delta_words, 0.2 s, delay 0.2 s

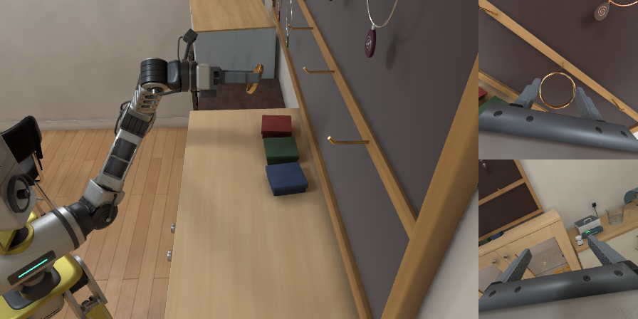R -539 675 240, 99 12 -7, -9 17 -98, 110. L 21 408 823, 99 8 11, 13 -37 -92, 67. Camera 724, -1 61 79, 100 1 0

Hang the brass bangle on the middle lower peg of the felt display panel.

R right 0 L right 11 up 19 away 6 tipnear 4 ccw 6 tipright 6 close 4
